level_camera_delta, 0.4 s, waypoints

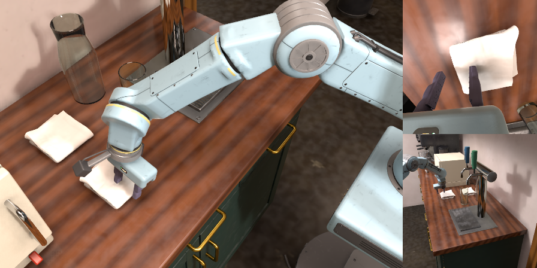R -175 702 440, -23 96 -13, -76 -10 64, 46. Base. Camera 1652, 0 78 63, 100 0 0

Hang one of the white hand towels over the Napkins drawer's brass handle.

R503520500500500499500
